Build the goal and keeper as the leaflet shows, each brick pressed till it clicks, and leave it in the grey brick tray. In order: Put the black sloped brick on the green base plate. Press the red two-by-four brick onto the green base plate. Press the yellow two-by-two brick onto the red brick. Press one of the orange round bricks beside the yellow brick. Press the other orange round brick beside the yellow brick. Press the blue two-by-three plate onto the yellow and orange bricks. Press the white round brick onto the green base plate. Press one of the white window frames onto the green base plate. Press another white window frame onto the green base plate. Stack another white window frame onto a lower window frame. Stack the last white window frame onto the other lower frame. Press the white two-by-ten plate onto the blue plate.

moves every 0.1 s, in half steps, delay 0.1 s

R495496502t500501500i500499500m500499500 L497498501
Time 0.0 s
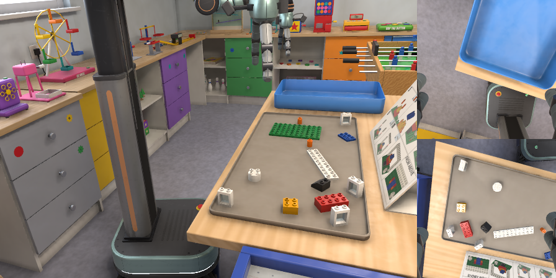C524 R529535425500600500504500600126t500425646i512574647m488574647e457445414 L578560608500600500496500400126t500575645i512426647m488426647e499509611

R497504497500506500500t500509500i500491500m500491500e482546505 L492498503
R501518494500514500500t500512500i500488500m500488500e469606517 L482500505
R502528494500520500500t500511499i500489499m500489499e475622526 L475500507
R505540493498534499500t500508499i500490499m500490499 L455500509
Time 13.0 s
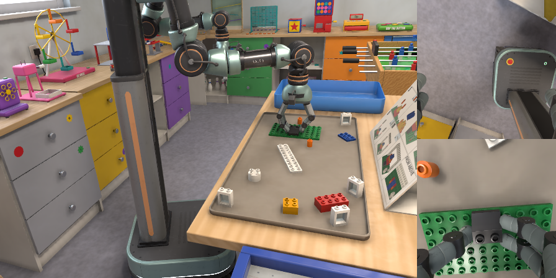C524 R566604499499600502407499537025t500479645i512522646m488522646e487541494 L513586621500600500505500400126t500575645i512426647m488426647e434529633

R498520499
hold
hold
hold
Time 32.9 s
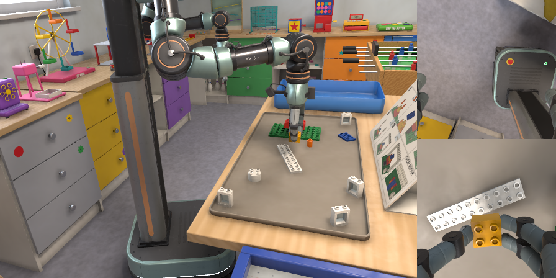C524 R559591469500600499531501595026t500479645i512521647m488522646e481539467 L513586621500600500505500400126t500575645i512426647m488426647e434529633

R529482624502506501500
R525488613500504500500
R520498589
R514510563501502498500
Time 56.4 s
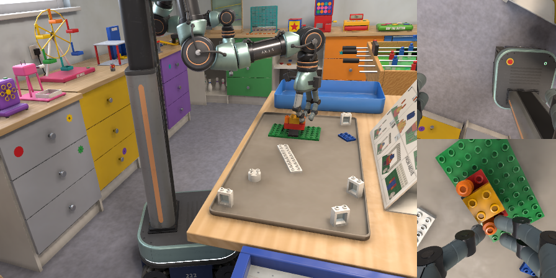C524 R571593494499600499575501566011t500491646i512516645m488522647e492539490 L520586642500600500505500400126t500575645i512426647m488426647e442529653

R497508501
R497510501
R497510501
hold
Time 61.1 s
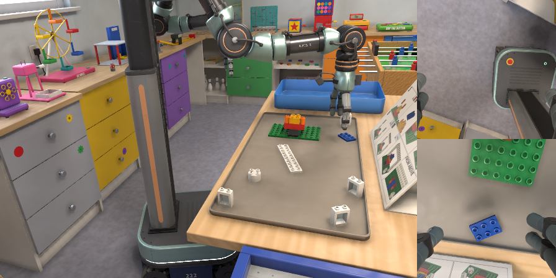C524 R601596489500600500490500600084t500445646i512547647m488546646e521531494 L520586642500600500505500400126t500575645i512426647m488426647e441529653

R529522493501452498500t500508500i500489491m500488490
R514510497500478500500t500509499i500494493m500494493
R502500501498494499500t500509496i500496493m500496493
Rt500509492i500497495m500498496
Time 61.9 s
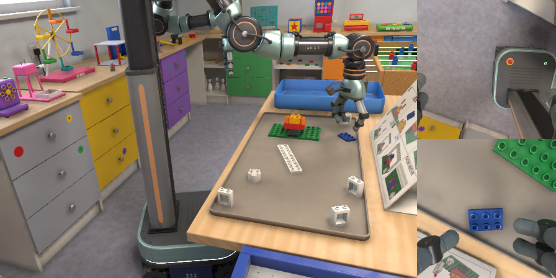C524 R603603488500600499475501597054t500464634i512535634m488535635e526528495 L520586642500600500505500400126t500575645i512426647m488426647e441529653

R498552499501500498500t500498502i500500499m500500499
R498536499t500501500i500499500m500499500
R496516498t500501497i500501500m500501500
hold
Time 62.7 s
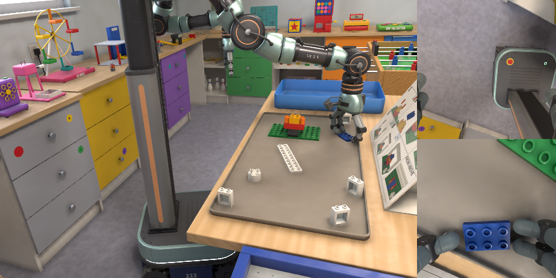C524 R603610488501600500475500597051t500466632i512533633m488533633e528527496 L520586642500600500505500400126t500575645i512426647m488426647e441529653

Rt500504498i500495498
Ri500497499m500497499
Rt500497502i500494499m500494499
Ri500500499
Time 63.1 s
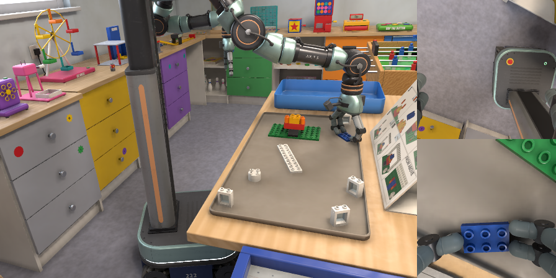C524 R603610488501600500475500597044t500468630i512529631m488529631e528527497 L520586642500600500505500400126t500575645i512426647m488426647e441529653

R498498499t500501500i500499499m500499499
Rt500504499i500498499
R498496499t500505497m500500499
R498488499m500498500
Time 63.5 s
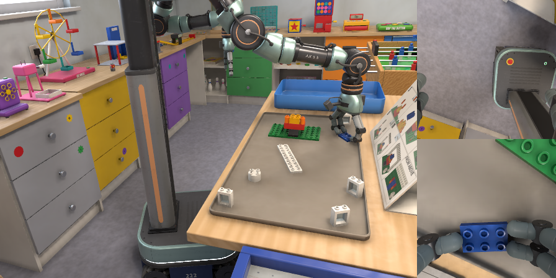C524 R603610488501600500475501597041t500469630i512527630m488527630e527527496 L520586642500600500505500400126t500575645i512426647m488426647e441529653

R498482499t500503499i500496500m500496500
R498480499i500495499
R485478504500504500500t500504500i500494499m500495499
R466472509500510500500t500506498m500495498
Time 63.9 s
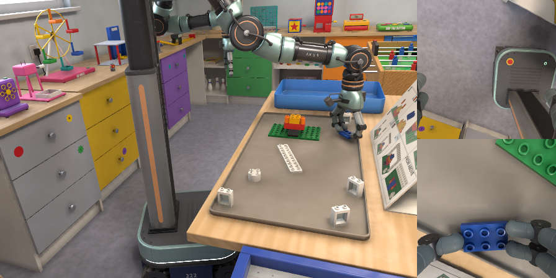C524 R603606488501600500476501597041t500469630i512526630m488526631e525529496 L520586642500600500505500400126t500575645i512426647m488426647e441529653

R442462514500522500500t500507498i500494498m500494498
R422452519502536501500t500508497
R409446524502546501500i500493498
R397438527500556500500t500509497m500493498
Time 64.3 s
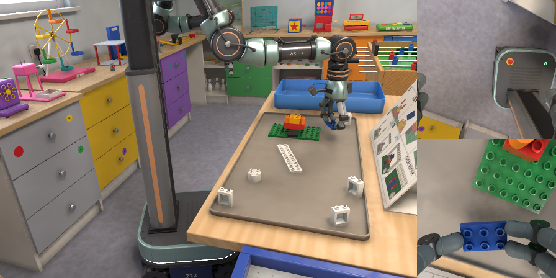C524 R588597492501600500499500600040t500469630i512526631m488526631e508536493 L520586642500600500505500400126t500575645i512426647m488426647e441529653

R395438526500556500500m500493497
R397450525501548503500t500510496i500492497m500492497
R414472522501534503500
R449506513502518501500
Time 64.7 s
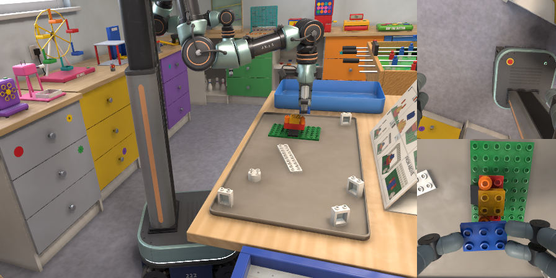C524 R567587497501600500532500595040t500469630i512526631m488526631e489539490 L520586642500600500505500400126t500575645i512426647m488426647e442529653

R478524506t500512495i500491496m500491496
R493518501
hold
R500500500t500513495i500489496m500490496
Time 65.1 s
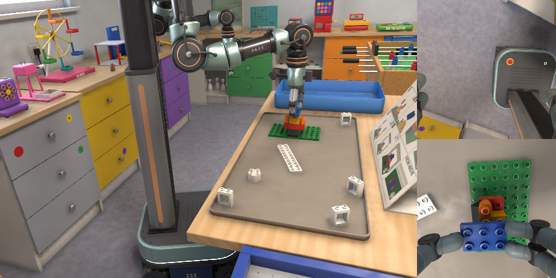C524 R565590498501600500535500594040t500469630i512526631m488526631e486540491 L520586642500600500505500400126t500575645i512426647m488426647e442529653

hold
R497500501499500502500
R498506504
R500510504
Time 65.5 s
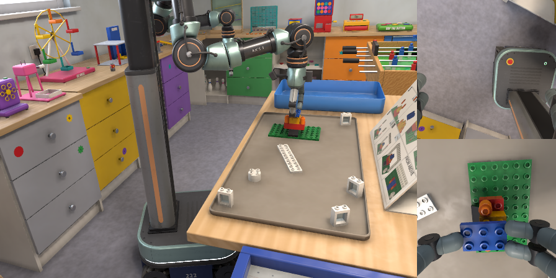C524 R565591498500600500535500594040t500468631i512526631m488526631e486540492 L520586642500600500505500400126t500575645i512426647m488426647e442529653

R499508502
R498504499
R498502499
R500500500
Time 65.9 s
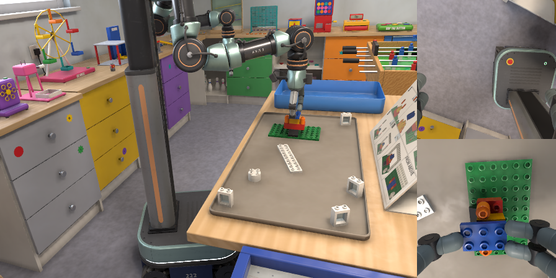C524 R565592499500600500535500594040t500468631i512526631m488526631e486540492 L520586642500600500505500400126t500575645i512426647m488426647e442529653

R499500502
hold
R497500503
R496500500
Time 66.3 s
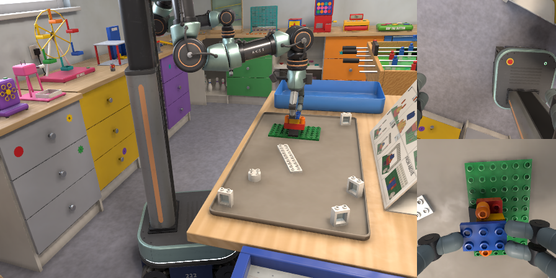C524 R565592499500600500535500594040t500468631i512526631m488526631e486540493 L520586642500600500505500400126t500575645i512426647m488426647e442529653

hold
R495500496
R497500497
R499500497
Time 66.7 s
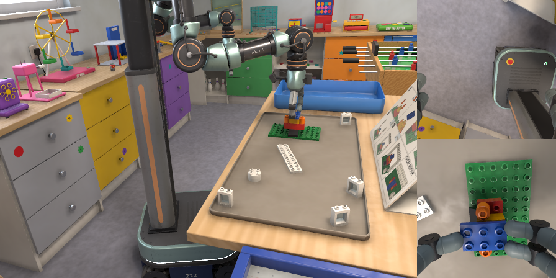C524 R565593499500600500535500594040t500468631i512526631m488526631e486540492 L520586642500600500505500400126t500575645i512426647m488426647e442529653

R503500499
hold
R500500500
R498504499
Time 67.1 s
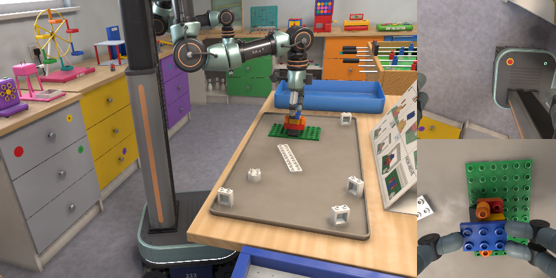C524 R565593499500600500535500594040t500468631i512526631m488526631e486540492 L520586642500600500505500400126t500575645i512426647m488426647e442529653

R495514496
R494520493
R493524491499500502500
R493524491
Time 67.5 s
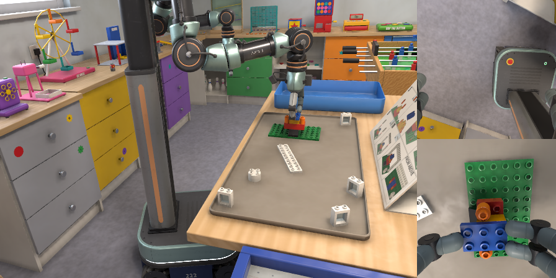C524 R565594499500600500535500594041t500469630i512526630m488526630e486540492 L520586642500600500505500400126t500575645i512426647m488426647e442529653

R493524491
hold
hold
R495512496t500508498i500493499m500493499
R497504501t500501500i500498500m500498500
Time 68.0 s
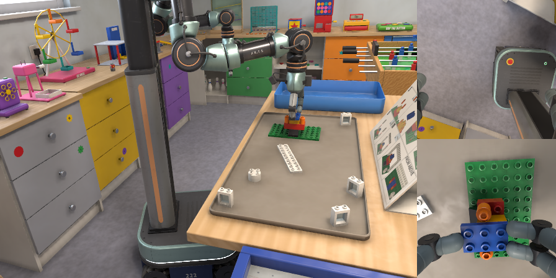C524 R565594499500600500535500594041t500469629i512527629m488527630e486540492 L520586642500600500505500400126t500575645i512426647m488426647e442529653

R497500501t500499500i500501500m500501500
R497498501t500497500i500503500m500503500
R497494501t500496501i500504500m500504500
R497488501t500495504i500507505m500507505
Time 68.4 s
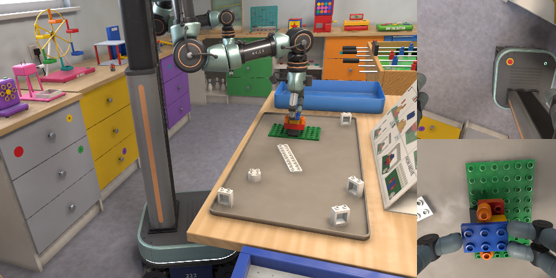C524 R564594499499600500535501594045t500466630i512529630m488529630e486540493 L520586642500600500505500400126t500575645i512426647m488426647e442529653

R498482499i500507506m500507506
R498478499
R500474500t500500501
R496474494
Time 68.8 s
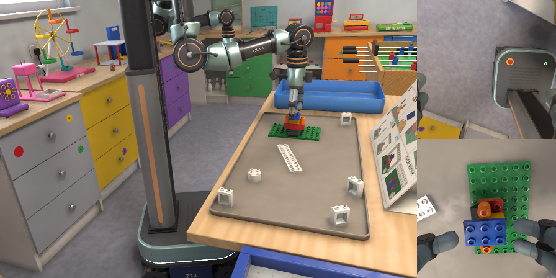C524 R564589499499600500535501594056t500463634i512536635m488536636e486540492 L520586642500600500505500400126t500575645i512426647m488426647e442529653

R480474470
R465478446
R462480438
R466484448
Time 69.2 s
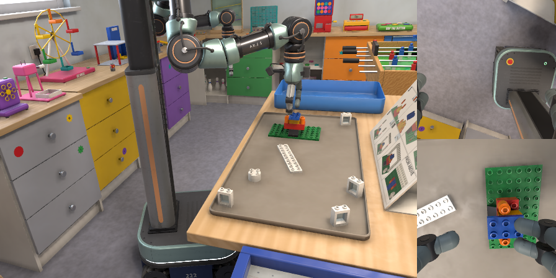C524 R559585490499600499535501594056t500463634i512536636m488536636e482535477 L520586642500600500505500400126t500575645i512426647m488426647e442529653

R479490469
hold
R499498502
hold
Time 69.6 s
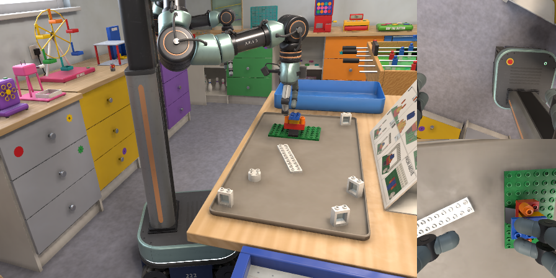C524 R557583486499600500535500594056t500463634i512536636m488536636e479531470 L520586642500600500505500400126t500575645i512426647m488426647e442529653

hold
hold
hold
hold
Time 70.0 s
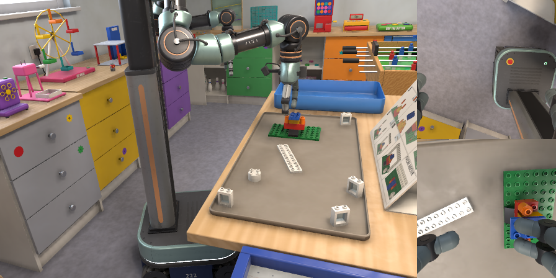C524 R557584486499600500535501594056t500463634i512536636m488536636e480531470 L520586642500600500505500400126t500575645i512426647m488426647e442529653

R497500501
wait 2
R498498499
Rt500498502i500502502m500502502
Rt500491507i500510507m500510507
Rt500478512i500524511m500524511
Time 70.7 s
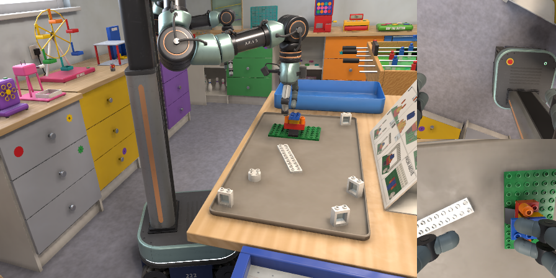C524 R556584486499600500535501594059t500462635i512538637m488538637e479531470 L520586642500600500505500400126t500575645i512426647m488426647e442529653

Rt500471510i500527509m500527509
Rt500476505i500522504m500522504
hold
Rt500492499i500508499m500508499
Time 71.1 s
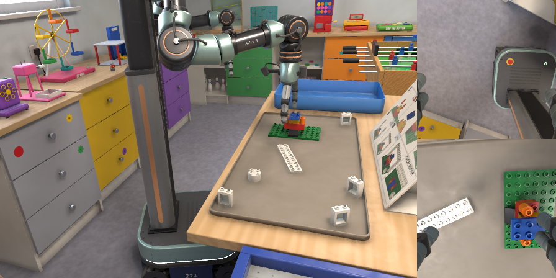C524 R556584486499600500535501594121t500431647i512568647m488568647e479531470 L520586642500600500505500400126t500575645i512426647m488426647e442529653

Rt500495499
Rt500497499
R500498491500498500500t500509500i500492500m500492500
R498500469500492500500t500512500i500488500m500488500
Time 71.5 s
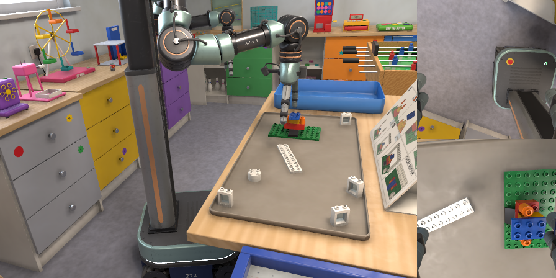C524 R556584486499600500534501594126t500426646i512573646m488573647e479531470 L520586642500600500505500400126t500575645i512426647m488426647e442529653

R499504441500486500500t500511500i500488500m500489500
R499508417500476500500t500508499i500489499m500489499
R501508402501468498500t500506500i500489500m500489500
R501508392501460498500t500505500i500488500m500489500
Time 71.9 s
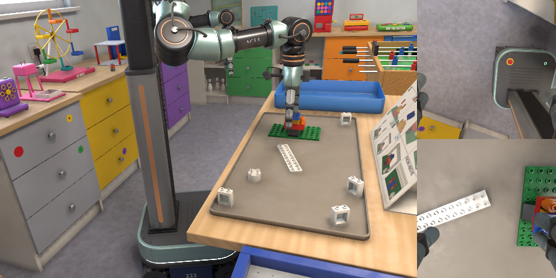C524 R557585472499600500521501598100t500440646i512557646m488557647e479519455 L520586642500600500505500400126t500575645i512426647m488426647e442529653

R502508383500456500500t500506500i500487500m500488500
R501508383500454500500t500507499i500488500m500488500
R500506389501458498500t500508499i500488500m500488500
R500506400501464498500t500508500i500488500m500488500
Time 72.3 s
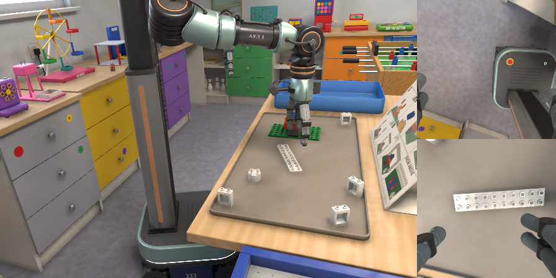C524 R557587448499600500490500600078t500448646i512542647m488543647e481505443 L520586642500600500505500400126t500575645i512426647m488426647e442529653

R500506415498472499500t500509500i500495500m500490500
R502504435498482499500t500509500i500495500m500495500
R500502459498490499500t500509500i500496500m500496500
R499498482t500503500i500499500m500499500
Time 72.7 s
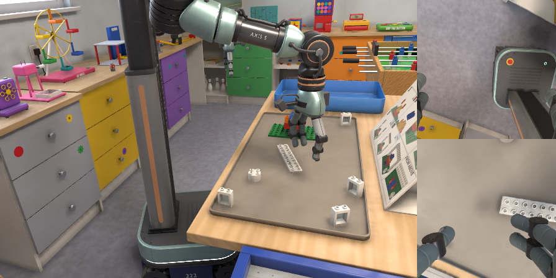C524 R558589431500600500473500596058t500458645i512534647m488533647e484503441 L520586642500600500505500400126t500575645i512426647m488426647e442529653

Rt500504499i500495499m500494499
Rt500502500i500499500m500499500
R499498502500500500500t500505500
Rt500505500
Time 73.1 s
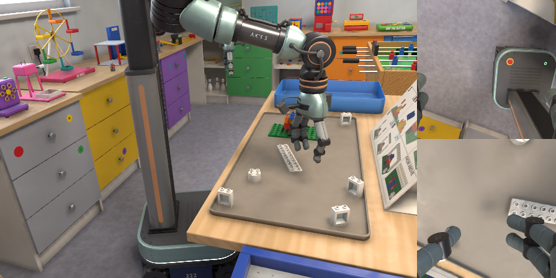C524 R558589430500600500472500596050t500464645i512531646m488530647e484502441 L520586642500600500505500400126t500575645i512426647m488426647e442529653

Rt500502500i500498500m500499500
Rt500508499i500493499m500494499
Rt500502500i500501500m500501500
R498498504i500502500
hold
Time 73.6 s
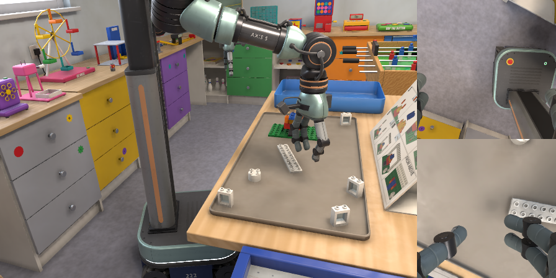C524 R558589430500600500472500596042t500470645i512529646m488529646e484503441 L520586642500600500505500400126t500575645i512426647m488426647e442529653

hold
hold
B500501499
B497508490
R498496504 B491520474
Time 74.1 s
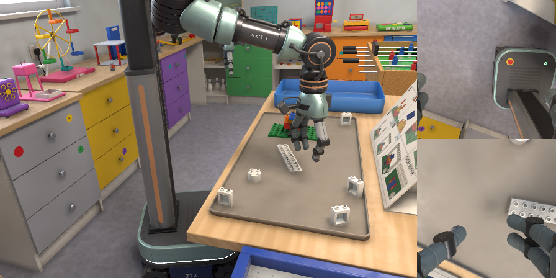C524 R556589430500600500473500596045t500469645i512530646m488531647e482503442 L521586642500600500504500400126t500575645i512426647m488426647e442529655

B486534457
B483541449
B484538453
B488527466
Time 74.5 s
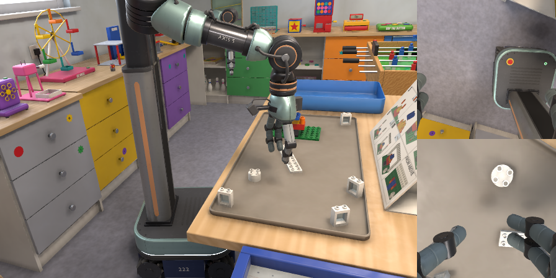C524 R529588435500600500486500599045t500469645i512530646m488531647e458502455 L522586650501600500490500400126t500575645i512426647m488426647e447529672

hold
hold
hold
hold
